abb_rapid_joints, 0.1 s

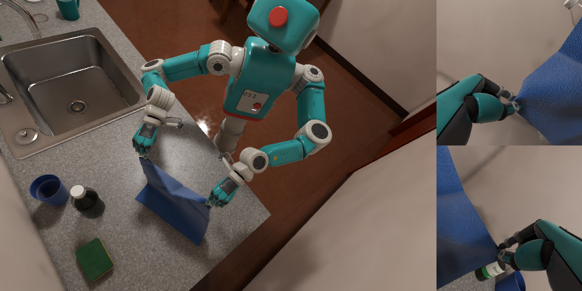R joints 6 60 14 123 38 -64 31, 373 -301 205, 43 -6 -90, 89 -12 44, 0, tips 9 24 82, 11 33 83, 4 30 41, -6 28 37, -14 28 34. L joints 90 7 -91 73 38 -36 57, 467 -111 204, 39 -28 -88, -71 51 -48, 0, tips 9 -26 83, 11 -37 84, 4 -30 42, -7 -28 37, -14 -27 34. Torso joints 467. Camera 643 -200 787, -52 14 -85, -11 97 22
T_ROB_R: MoveAbsJ [5.6,59.7,13.6,122.6,38.3,-64.1,31.4], vmax, fine, tool0;
T_ROB_R: g_MoveTo 0.0;
T_ROB_R: Set_thumb [8.7,24.2,82.3];
T_ROB_R: Set_index [11.1,33.1,82.7];
T_ROB_R: Set_middle [4.0,30.0,41.5];
T_ROB_R: Set_ring [-6.3,28.1,36.7];
T_ROB_R: Set_little [-14.3,27.5,33.7];
T_ROB_L: MoveAbsJ [89.7,7.3,-91.2,72.7,37.5,-35.8,57.2], vmax, fine, tool0;
T_ROB_L: g_MoveTo 0.0;
T_ROB_L: Set_thumb [9.2,-26.2,82.9];
T_ROB_L: Set_index [10.8,-36.8,83.7];
T_ROB_L: Set_middle [4.1,-30.1,41.6];
T_ROB_L: Set_ring [-6.7,-28.2,36.7];
T_ROB_L: Set_little [-14.0,-26.9,34.1];
Set_torso [466.6];

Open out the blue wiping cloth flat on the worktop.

T_ROB_R: MoveAbsJ [-9.4,52.1,20.5,130.5,31.3,-61.5,31.5], vmax, fine, tool0;
T_ROB_R: Set_thumb [12.4,44.2,73.3];
T_ROB_R: Set_index [15.2,14.5,72.5];
T_ROB_R: Set_middle [4.1,30.0,41.5];
T_ROB_R: Set_ring [-6.4,28.2,36.5];
T_ROB_R: Set_little [-14.1,27.6,33.8];
T_ROB_L: MoveAbsJ [81.7,13.7,-90.0,85.8,23.7,-40.7,65.1], vmax, fine, tool0;
T_ROB_L: Set_thumb [12.5,-47.9,73.1];
T_ROB_L: Set_index [14.5,-16.1,73.6];
T_ROB_L: Set_middle [4.1,-29.7,41.7];
T_ROB_L: Set_ring [-7.1,-27.7,37.1];
T_ROB_L: Set_little [-13.7,-26.9,34.2];
